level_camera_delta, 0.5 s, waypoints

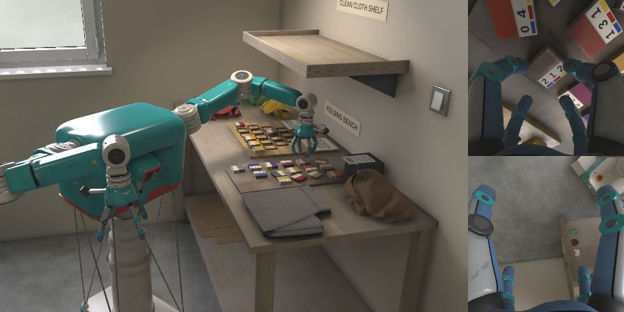R -286 667 1133, 1 100 1, 64 -1 77, 126, tips 0 -73 123, 72 0 123, 0 72 123, -72 0 123. L 297 757 1898, 0 100 0, 29 -1 -96, 54, tips 0 34 123, 34 0 123, 0 -33 123, -33 0 123. Base. Camera 1623, 0 38 93, 100 -1 0

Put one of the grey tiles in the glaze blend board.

R500500500 L501504497500500500501t500500500i500500500m500500500r501500500 B500500500
